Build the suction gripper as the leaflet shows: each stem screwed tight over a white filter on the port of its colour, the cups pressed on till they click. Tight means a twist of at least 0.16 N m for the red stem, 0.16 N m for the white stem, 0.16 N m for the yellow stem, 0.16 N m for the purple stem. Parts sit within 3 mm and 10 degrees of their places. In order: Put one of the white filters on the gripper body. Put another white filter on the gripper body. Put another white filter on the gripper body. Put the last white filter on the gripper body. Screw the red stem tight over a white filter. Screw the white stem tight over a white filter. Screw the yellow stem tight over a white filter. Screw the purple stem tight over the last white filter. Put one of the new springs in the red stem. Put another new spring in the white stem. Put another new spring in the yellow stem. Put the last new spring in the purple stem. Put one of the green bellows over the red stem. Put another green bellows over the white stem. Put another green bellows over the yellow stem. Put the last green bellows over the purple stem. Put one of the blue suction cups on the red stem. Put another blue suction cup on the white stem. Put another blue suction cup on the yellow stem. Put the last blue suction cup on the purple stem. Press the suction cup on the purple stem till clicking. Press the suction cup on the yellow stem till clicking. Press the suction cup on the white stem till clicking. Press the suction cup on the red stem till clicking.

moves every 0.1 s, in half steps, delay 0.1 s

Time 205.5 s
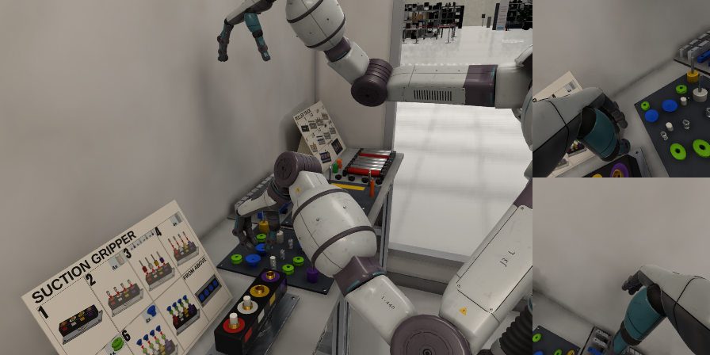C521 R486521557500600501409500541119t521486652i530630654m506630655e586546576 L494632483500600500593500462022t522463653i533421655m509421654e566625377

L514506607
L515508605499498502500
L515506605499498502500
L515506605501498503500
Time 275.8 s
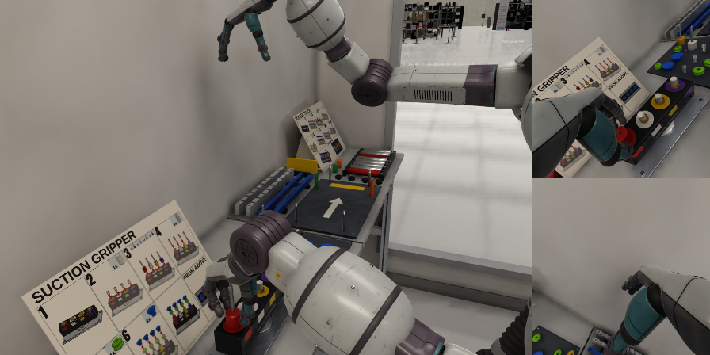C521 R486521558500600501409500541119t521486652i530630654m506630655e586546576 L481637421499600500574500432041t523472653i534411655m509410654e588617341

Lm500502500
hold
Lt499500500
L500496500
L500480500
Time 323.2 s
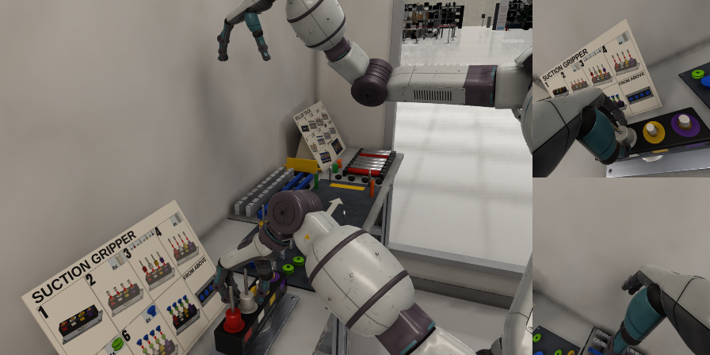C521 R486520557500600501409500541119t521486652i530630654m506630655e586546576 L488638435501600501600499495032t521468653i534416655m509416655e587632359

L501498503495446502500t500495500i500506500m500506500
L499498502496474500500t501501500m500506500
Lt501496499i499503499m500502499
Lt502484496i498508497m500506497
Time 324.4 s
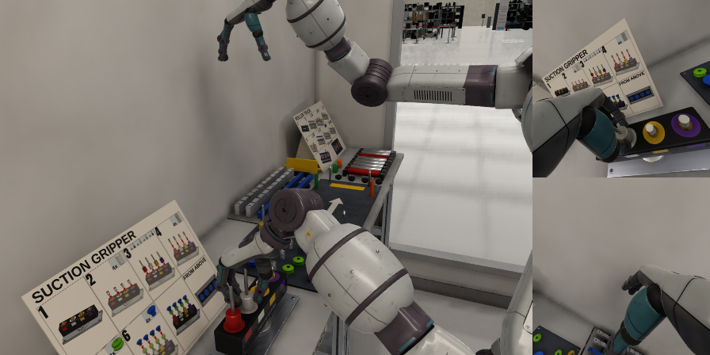C521 R486520557500600501409500540119t521486652i530630654m506630655e586546576 L488638435500600498598500478021t525464653i534421655m508424654e587629355

L500500500503586499500t496472490i498518494
L502500501503586499500
L502500501504586497500e470460483
L504500502505570498500t491473490m501508496
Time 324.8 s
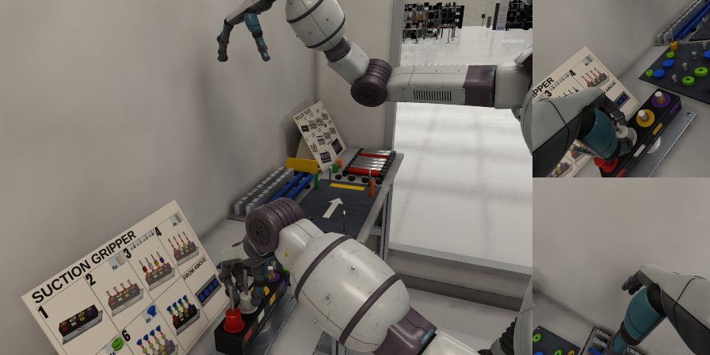C521 R486521557500600501409500541119t521486652i530630654m506630655e586546576 L487638435499600499562500422019t530462653i534419655m508425653e582616343

L505498504504540497500t487474491i497520494m501507497
L506498505501514498500t483475491
hold
Lt484474490m501504498
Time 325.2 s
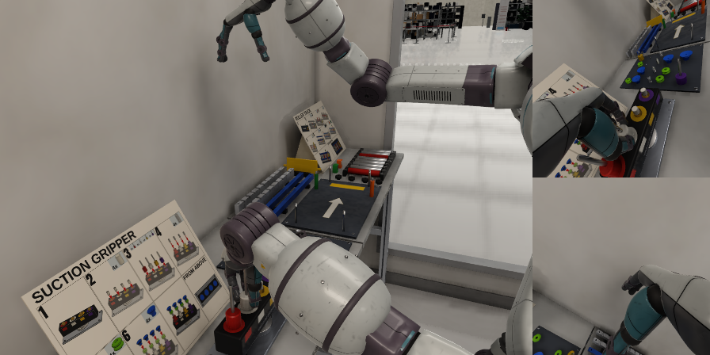C521 R485521557500600501409500540119t521486652i530630654m506630655e586546576 L487638435499600500542500409018t531462653i535418655m507427653e580614343

L506498505501498498500t496485496i498512497m501503499
L506498505501488498500t504499500i500501500m500501500
L506498505501484498500t505500500i500500499m500500499
Lt505500500i500499500m500499500
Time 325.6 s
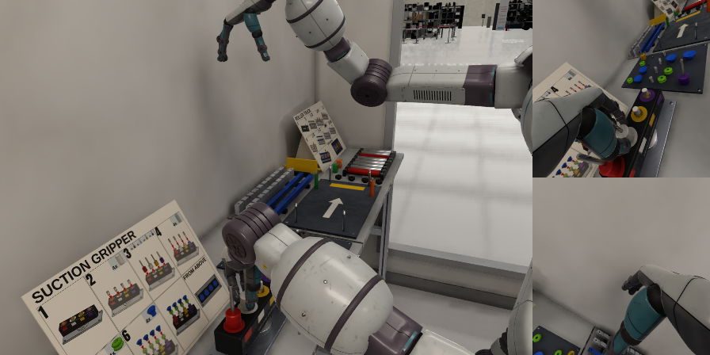C521 R486521557500600501409500540119t521486652i530630654m506630655e586546576 L487638435499600500546501411020t524463653i535418656m507427653e581615343

L506500505
Lt502500499i500499500m500499500
L505500503500500500500t501503499i500496500m500495500
Lt497508499i499494499m501487500
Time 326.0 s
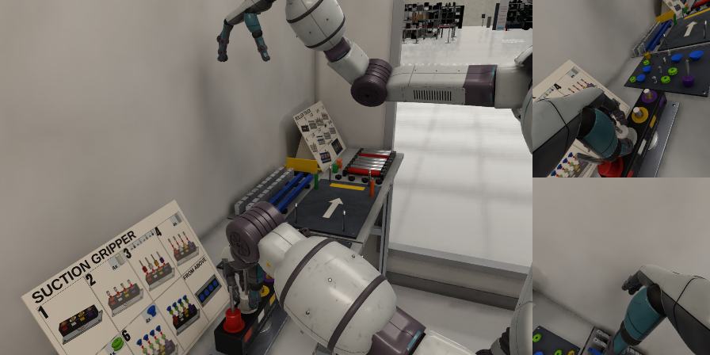C521 R486521557500600501409500541119t521486652i530630654m506630655e586546576 L487638435499600500550501413025t528465653i535416655m507424653e582615343

Lt494508500i499496500m502485501
Lt494504501i499499500m502488501
L500500500m501497501
Lt498499500i500501499m500502500
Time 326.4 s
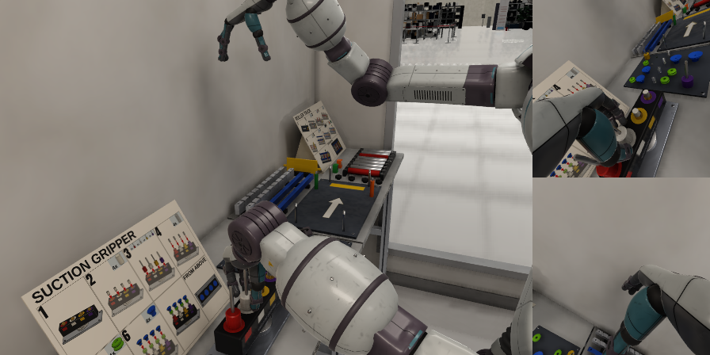C521 R486521558500600501409500541119t521486652i530630654m506630655e586546576 L488637435499600500550501413041t523472653i534412655m509410654e582615343

Lm500503500
hold
hold
L500480500
L500458500
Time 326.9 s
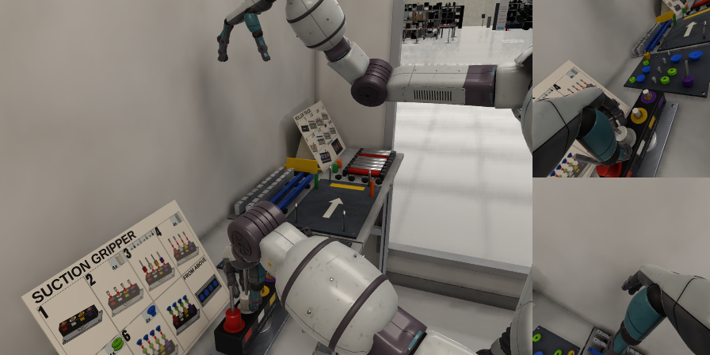C521 R486521558500600501409500541119t521486652i530630654m506630655e586546576 L488638435499600500550501413038t522471653i534413654m509412654e582615343

L500432500
L499416502
L499402502
L499400511500498500500t500502500i500498500m500498500
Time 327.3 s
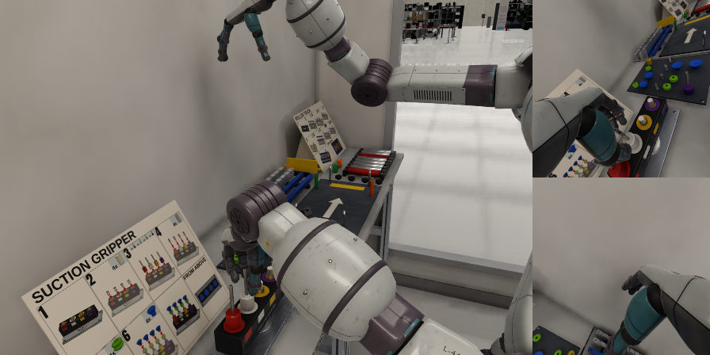C521 R486521557500600501409500541119t521486652i530630654m506630655e586546576 L488625435499600500550501413038t522471653i534413654m509412654e578611342

L502424541500488500500
L505458576498478499500e456510554
L507492599499472497500
L505512607500470500500
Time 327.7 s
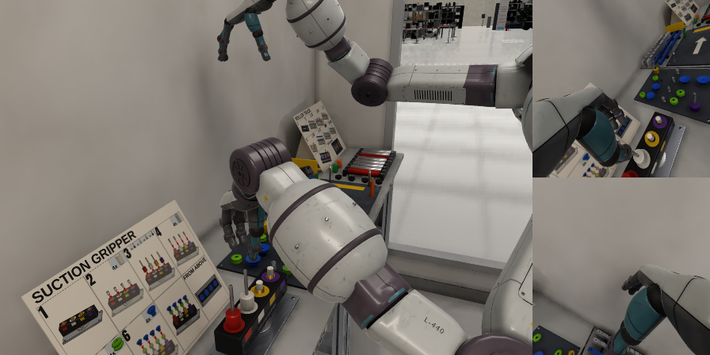C521 R486521557500600501409500541119t521486652i530630654m506630655e586546576 L488609443499600500557500418042t521473653i534411654m509411654e569607347

L505518607499470502500
L508520606499470502500
L510520607502468501500
L509522609502468501500
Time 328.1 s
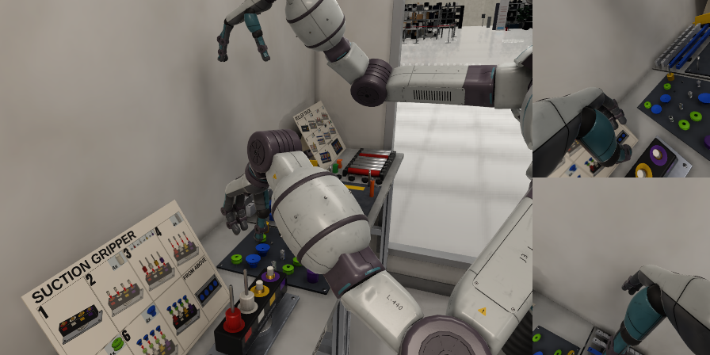C521 R486521557500600501409500541119t521486652i530630654m506630655e586546576 L490612468500600500576500435042t521473653i534411654m509411654e561616370

L507522608499470502500
L507522608499470502500
L507522608499470502500
L507522608499470502500
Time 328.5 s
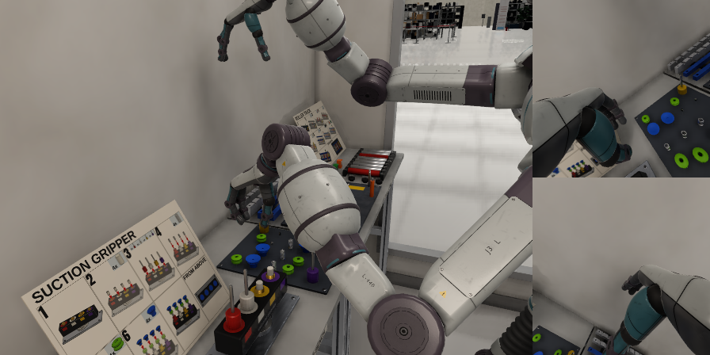C521 R486521558500600501409500541119t521486652i530630654m506630655e586546576 L491616488500600500587500451042t521473653i534411654m509411654e557620386

L507522608499470502500
L507522608499470502500
L507522608499468502500
L507524608497468501500
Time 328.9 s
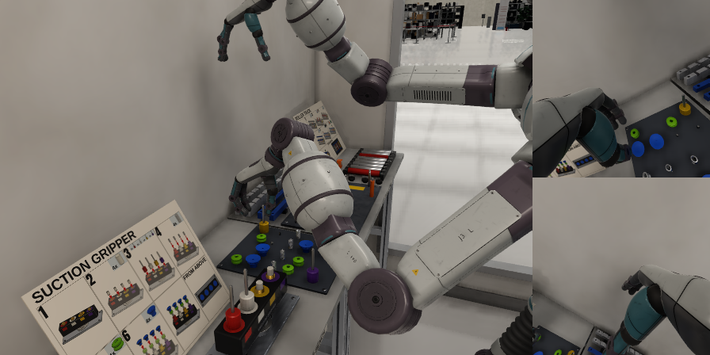C521 R486521557500600501409500541119t521486652i530630654m506630655e586546576 L492620511500600501596500472042t521473653i534411654m509410654e556623410

L509524609497470501500e504492614
L510522607499470502500e487468594
L508522606499470502500e473448582
L505522603499470502500e485452590
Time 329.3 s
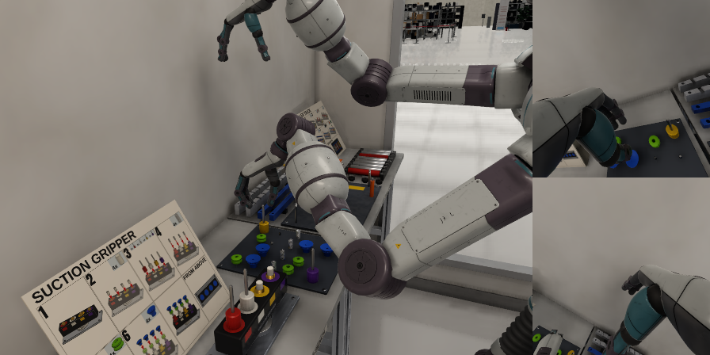C521 R486521558500600501409500541119t521486652i530630654m506630655e586546576 L494625533501600500600499494042t521473653i534411654m509410654e555620434

L505522594499472502500e508470597
L506522583502476501500e520482590
L506526556502484501500
L503530526
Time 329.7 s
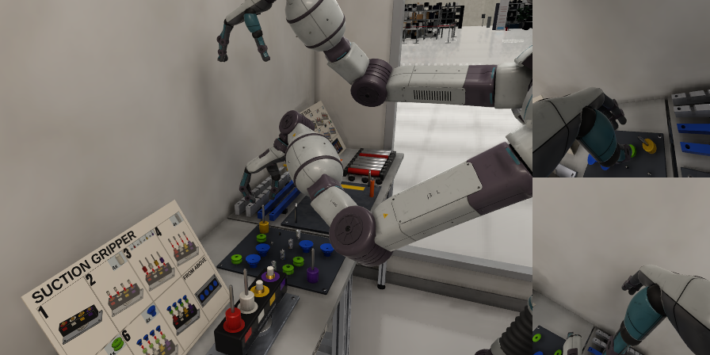C521 R486521558500600501409500541119t521486652i530630654m506630655e586546576 L495629553500600500599500515042t521473653i534411654m509410654e555612453

L500522504
hold
hold
hold
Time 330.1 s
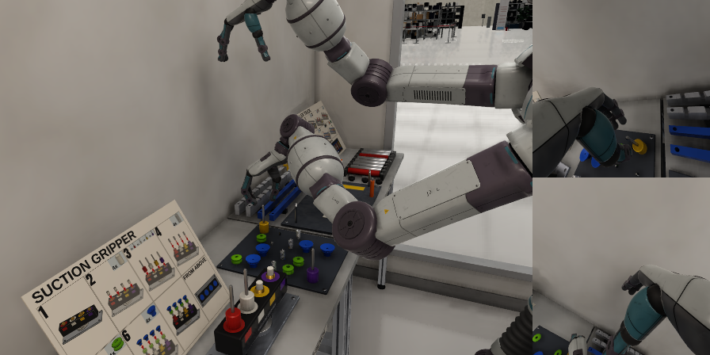C521 R486521557500600501409500540119t521486652i530630654m506630655e586546576 L495633557500600500598500518042t521473653i534411654m509410654e557613457

hold
hold
L500520500
L502542501
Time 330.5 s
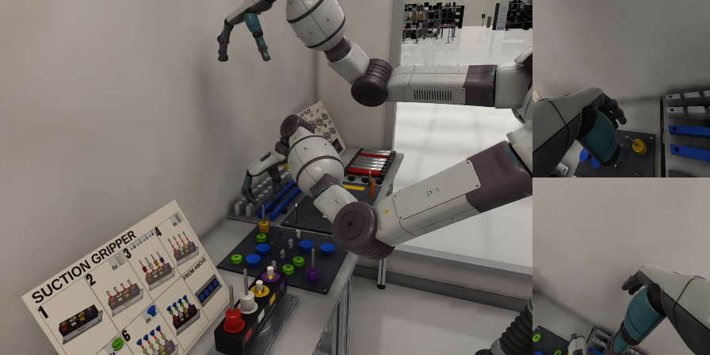C521 R486521558500600501409500541119t521486652i530630654m506630655e586546576 L495633557500600500598500518042t521473653i534411654m509410654e557613457

L502566501
L499574502
L500574500e515520492
L502566501e511516492
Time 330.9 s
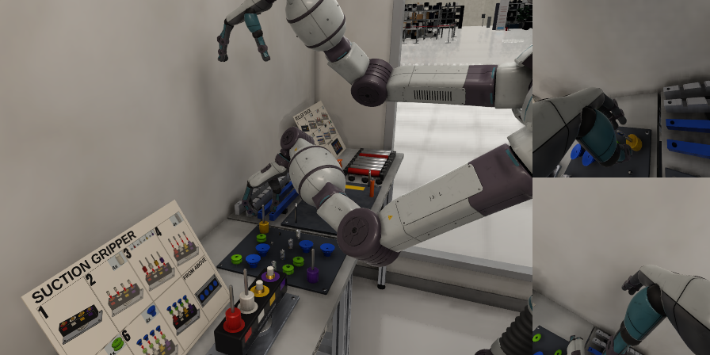C521 R486521558500600501409500541119t521486652i530630654m506630655e586546576 L495647557500600500598500518042t521473653i534411654m509410654e561618455

L500546500
L501536498
L500516500
L500504500
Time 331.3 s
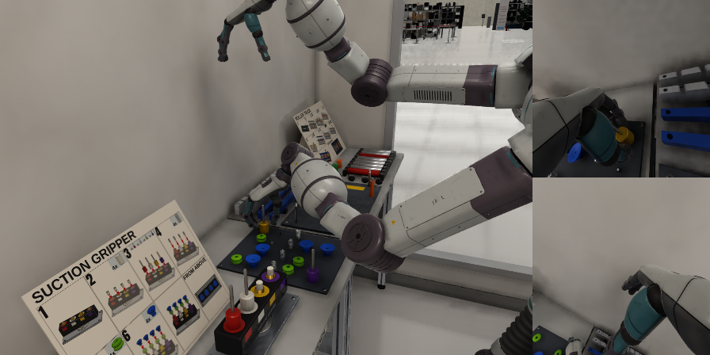C521 R486521558500600501409500541119t521486652i530630654m506630655e586546576 L495656557500600500598500518042t521473653i534411654m509410654e562620455

hold
hold
L500502500t500498500i500501500m500501500
Lt500495500i500504500m500504500
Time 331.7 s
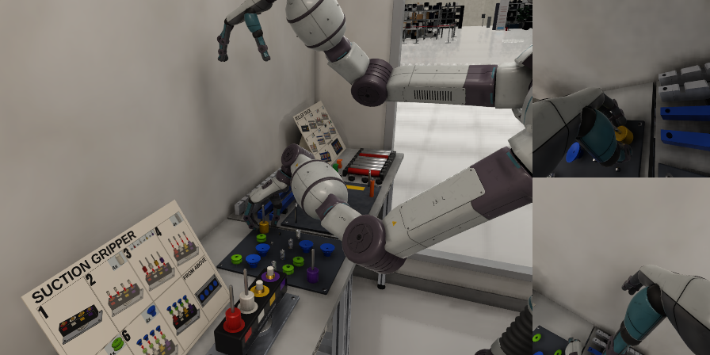C521 R486521558500600501409500541119t521486652i530630654m506630655e586546576 L495657557500600500598500518042t521473653i534411654m509410654e562620454

hold
Lt500496500i500504500m500504500
Lt500496500i500504500m500504500
Li500504500m500504500
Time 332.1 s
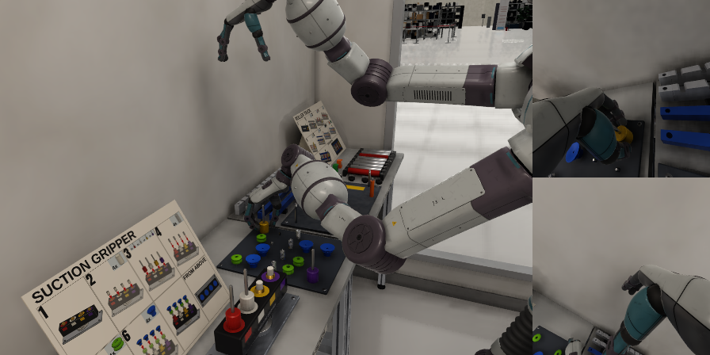C521 R486521558500600501409500541119t521486652i530630654m506630655e586546576 L495657557500600500598500518033t522468653i534415654m509415654e562620454

Lt500496500i500504500m500504500
Lt500496500i500504500m500504500
Li500504500m500504500
Lt500501500i499499500m500505500
Lt500490498i499504499m500504499
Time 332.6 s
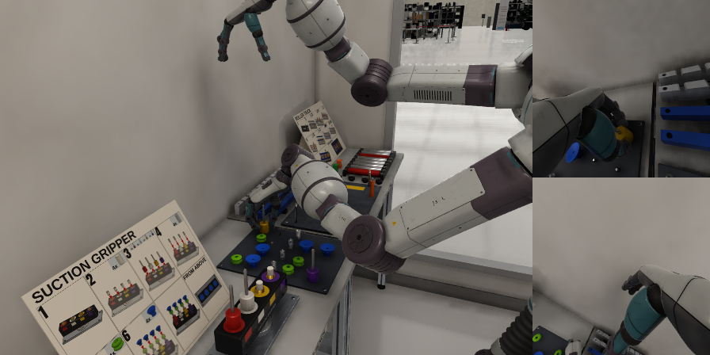C521 R486521558500600501409500541119t521486652i530630654m506630655e586546576 L495657557500600500598500518025t522465654i534419655m509421655e562620454

L500498500500498500500t502479493i498509497m500507496
L500482496t502477493i499510497m500508496
L500462487t502481494
L498454459500498500500t501481494i499511497
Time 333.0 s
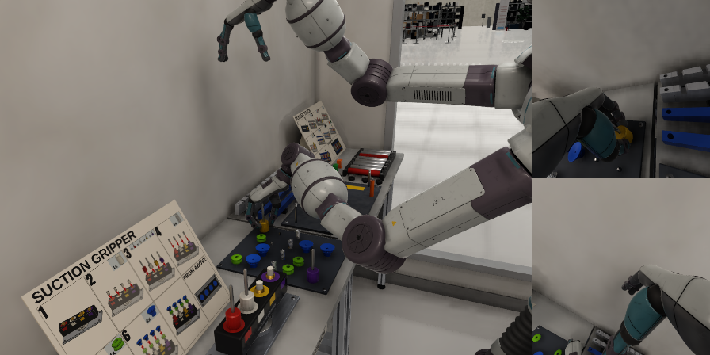C521 R486521558500600501409500541119t521486652i530630654m506630655e586546576 L495653556500600500598500518022t522462653i534420654m509421654e561620454

L499458430t501481495m499510497
L497466407498496499500t502478493i498512497m499511496e484514423
L497470396498494499500t503476492i497513496m499512495e483514416
L497474392498494499500t503472491i497514496m499513495e490514412
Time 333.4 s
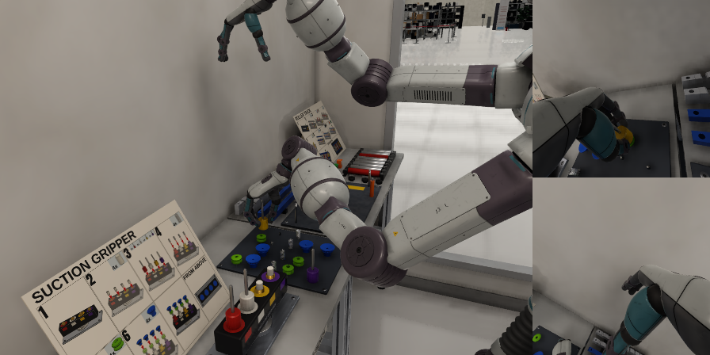C521 R486521557500600501409500540119t521486652i530630654m506630655e586546576 L495645538499600500598501521021t521462653i534420654m509421654e559623439

L498474394499494497500e493514414
L498472394499494497500e494508417
L498474394498494499500m500513494e497506416
L498474394498494499500e499504415
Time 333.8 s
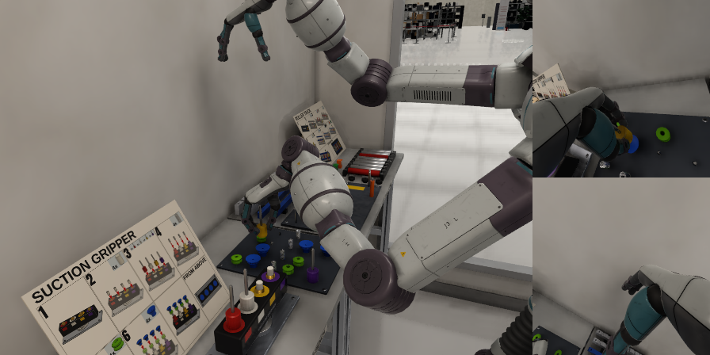C521 R486521558500600501409500541119t521486652i530630654m506630655e586546576 L495640519499600500597501525021t522462653i534420655m508421654e558625425

L497474392499494497500e501502416
L497474392499494497500e503500417
L499472393498494499500e505496418
L498472394498494499500e505492418
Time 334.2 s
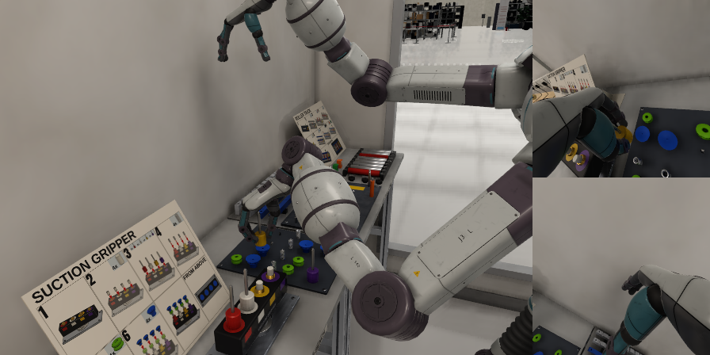C521 R486521557500600501409500540119t521486652i530630654m506630655e586546576 L495633494499600501596501529021t522462653i534420655m509421654e558625403

L498474394498494499500e507490417
L497474392499494497500
L497472392498494499500
L498472394498494499500
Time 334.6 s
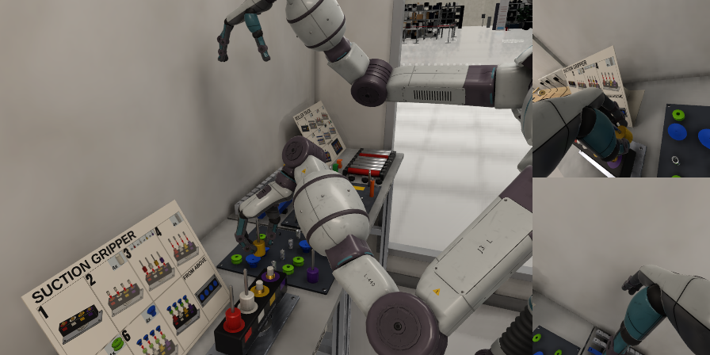C521 R486521558500600501409500540119t521486652i530630654m506630655e586546576 L494628472499600500594501533021t522462653i534420655m509421654e561623385

L499476397e516480417
L499488406499496497500e521482421
L499504421498496499500e524488434
L499522453498496499500e523498458
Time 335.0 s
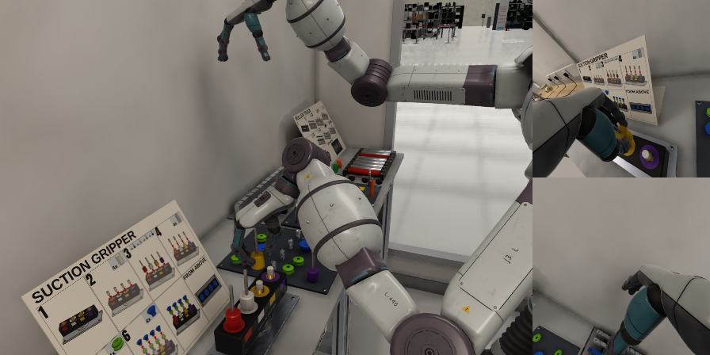C521 R486521557500600501409500540119t521486652i530630654m506630655e586546576 L494625452500600500593500536021t522462653i534420655m509421654e566620369

L499530479t503476492i498514496m499512495
L499520497t502482494i499511497m499509496
hold
L499500502
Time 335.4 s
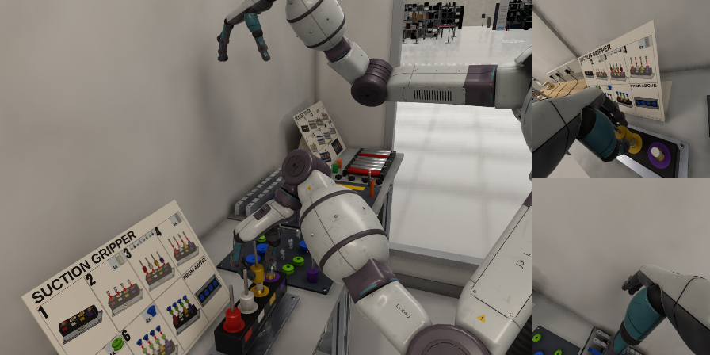C521 R486521558500600501409500541119t521486652i530630654m506630655e586546576 L494629450500600499593500537021t522462653i534420655m509421654e568621366

Li498510497m500509497
L501502498
L502508501
L503514504
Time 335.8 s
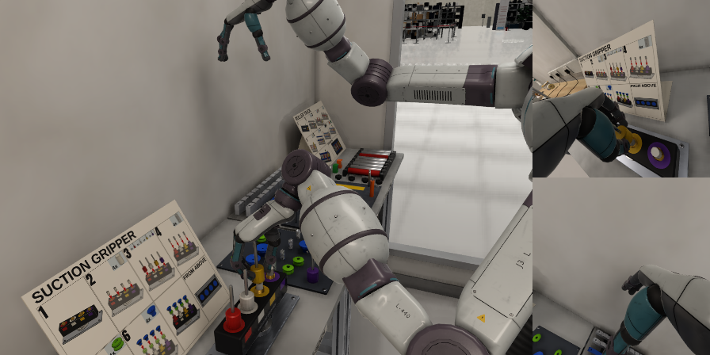C521 R486521557500600501409500541119t521486652i530630654m506630655e586546576 L494630449500600499593500537022t522463653i534420655m509421654e568621366

L503520504
L502522501
L501524498
L501522498
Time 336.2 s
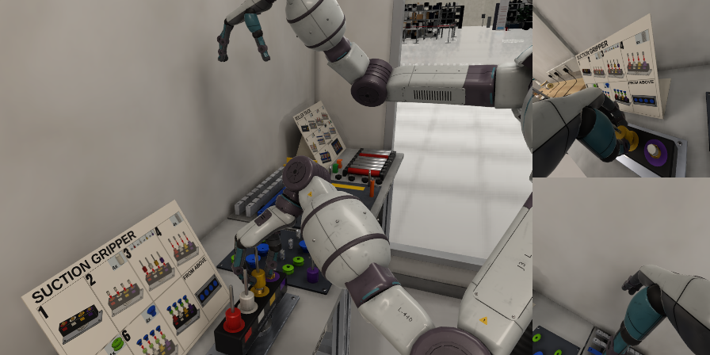C521 R486521558500600501409500541119t521486652i530630654m506630655e586546576 L494634450500600499593500537022t522463653i534420655m509421654e570622366

L500514500
hold
Lt503479494i498510497
Lt503477493i498511497m499510496
L500502500500504500500t504473491i498513496m499512495
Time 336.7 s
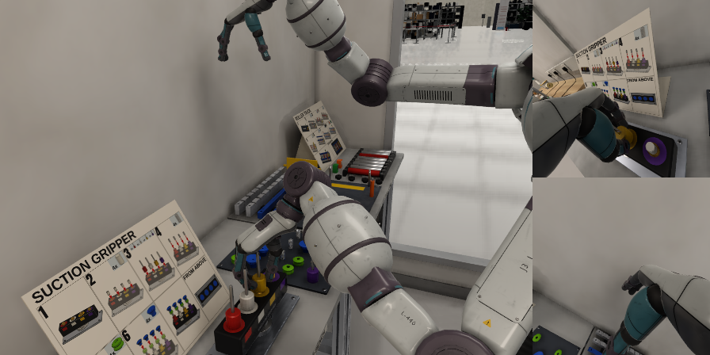C521 R486521557500600501409500540119t521486652i530630654m506630655e586546576 L494636450500600499593501537022t521463653i534421654m509421654e571623365

L500502500500518500500t504472491i498514496m499513495
L500502500500538500500
L498502499503570499500m500512495e515452414
L499502497503598499500
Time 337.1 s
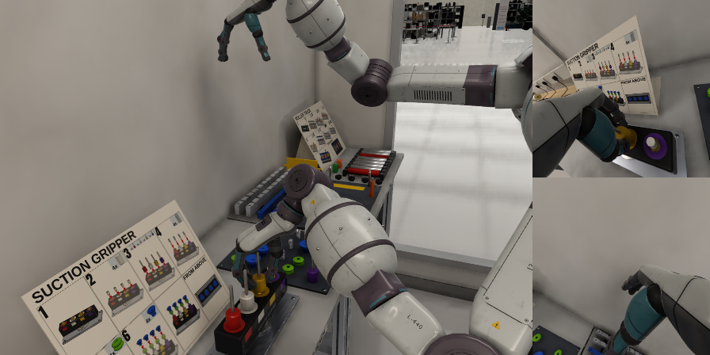C521 R486521558500600501409500540119t521486652i530630654m506630655e586546576 L495636450499600499598501518021t521463653i533421654m508422654e572621361

L501502498503608499500
L501502498503606499500
L500502500505596498500
L500500500505588498500e490426453
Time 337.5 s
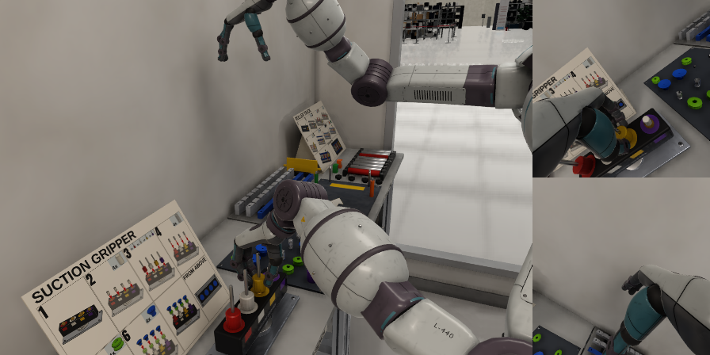C521 R486521557500600501409500541119t521486652i530630654m506630655e586546576 L494636449499600498584500445021t522462653i534420655m509422654e574606341

L501500498505582498500
L501500498504580497500
L500500500504580497500
L502500501501580498500
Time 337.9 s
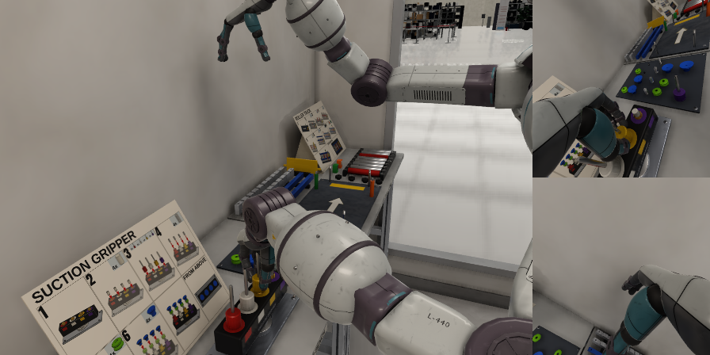C521 R486521558500600501409500541119t521486652i530630654m506630655e586546576 L494636449499600500539500408021t522462653i534420655m509421654e571594335

L502500501501576498500
L502500501501562498500
L502500501501536498500
hold
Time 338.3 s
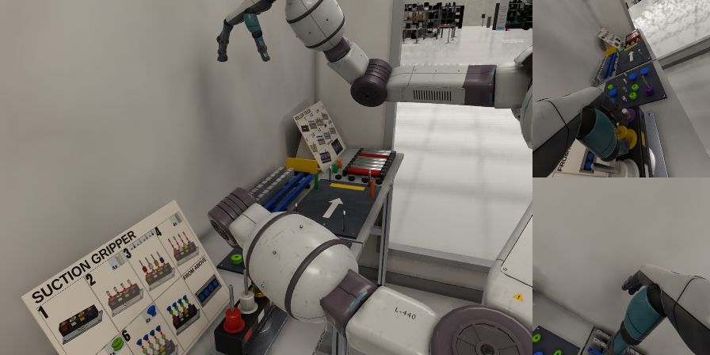C521 R486521558500600501409500541119t521486652i530630654m506630655e586546576 L494636449499600501489501401021t522462653i534420655m509421654e564596343

hold
hold
Lt502482495i499510497m500508497
L503500499498496499500t500496499i500502499m500502499
L503500499498476499500t500501500i500499500m500499500
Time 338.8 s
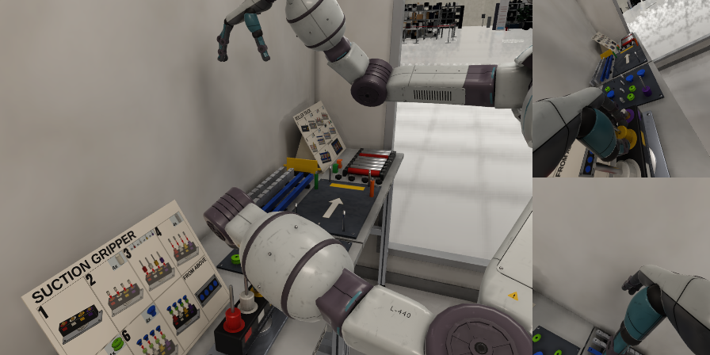C521 R486521558500600501409500541119t521486652i530630654m506630655e586546576 L494636449500600501488501401022t522463653i534420655m509421654e564596344

L502500501498452499500
L502500501499434502500t501500500i500499500m500499500e535496459
L503500499499422502500t501500500i500499500e540504464
L501500498499416502500t501502500i500496500m500497500
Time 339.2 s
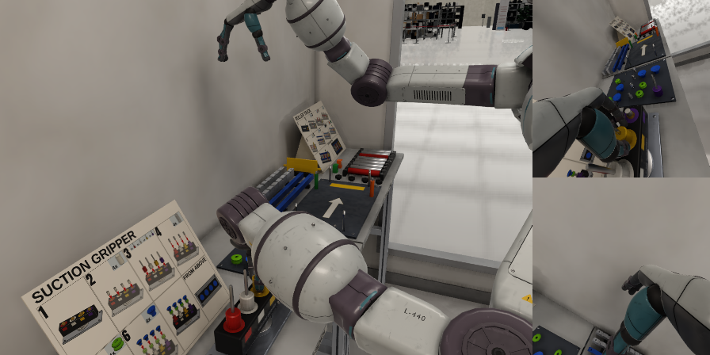C521 R486521558500600501409500540119t521486652i530630654m506630655e586546576 L494636449500600500524500403026t521465653i534419655m509419655e570596337

L499498502501416503500i499496500
L499500502501416503500m500498499
L499500502499414502500t500501500i499500500m500499500e515544519
L499498502498408504500i500501500
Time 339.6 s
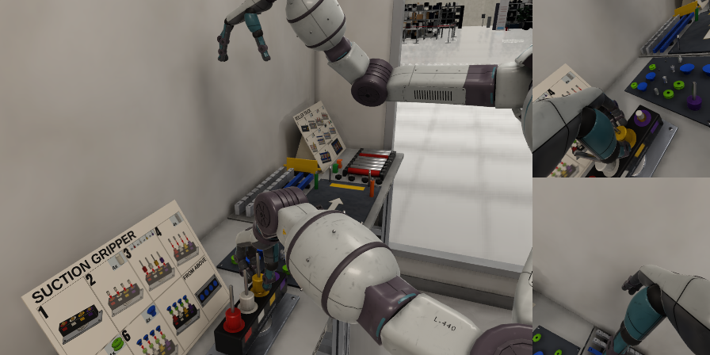C521 R486521558500600501409500541119t521486652i530630654m506630655e586546576 L494636449501600500575499434031t522467653i533415655m509416654e574600337

L499498502498400504500
L499496502496392503500
L498496504496394503500t500497500i500502500m500502500
L498496504496412503500t500495500i500505500m500505500
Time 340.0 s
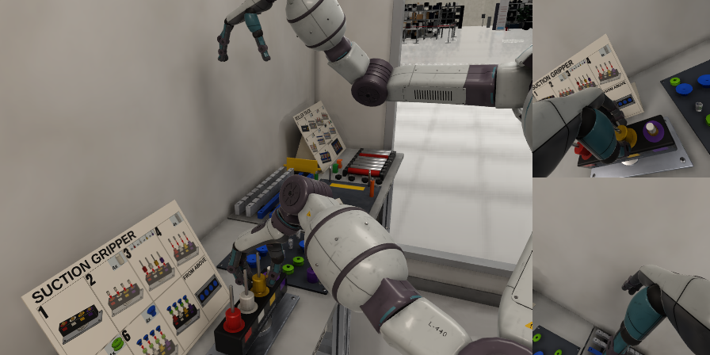C521 R486521557500600501409500541119t521486652i530630654m506630655e586546576 L494636449501600501600499500031t521467653i533416655m509416654e573616353

L498498504495438502500t500495500
L497496501495468502500t500500499i500502500m500505500
L498496499496488503500t501496499m500501499
Lt502485496i499507498m500506497
